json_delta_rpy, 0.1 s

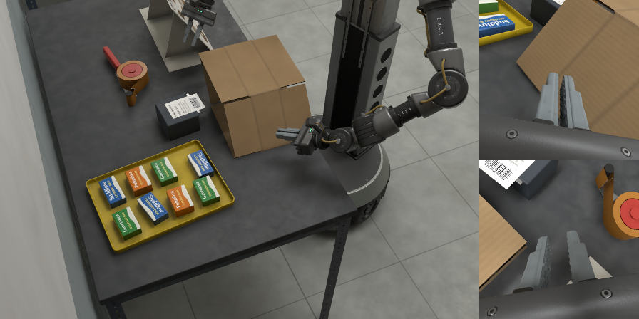R 476 -290 185, 61 10 -79, 51 -81 29, 20. L 499 169 103, 33 -89 -32, -93 -37 7, 5. Base. Camera 1375 974 1397, -42 -48 -77, -74 68 -2

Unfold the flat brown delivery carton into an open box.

{"right": {"position": {"x": -4.7, "y": 1.0, "z": -6.1}, "rotation": {"roll": 1.8, "pitch": -1.8, "yaw": -1.3}, "grip": 0.13}, "left": {"position": {"x": 0.0, "y": 0.2, "z": 2.0}, "rotation": {"roll": -1.9, "pitch": 0.1, "yaw": 1.6}, "grip": 0.00}}
